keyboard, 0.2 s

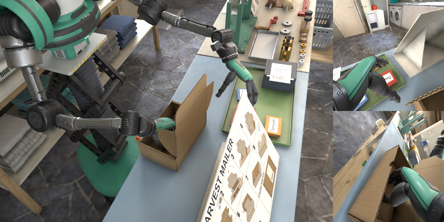R -59 765 570, 29 94 -16, 54 -3 84, 41, tips 15 19 125, 20 74 125, 4 75 125, -13 76 122, -27 78 109. L 180 666 665, -26 86 -43, -86 -1 51, 96, tips 15 12 123, 21 -105 124, 4 -106 125, -13 -107 122, -28 -105 102. Base. Camera 784, -6 73 69, 100 9 0

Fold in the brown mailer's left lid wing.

R> z3 index 0 1 0 L> x1
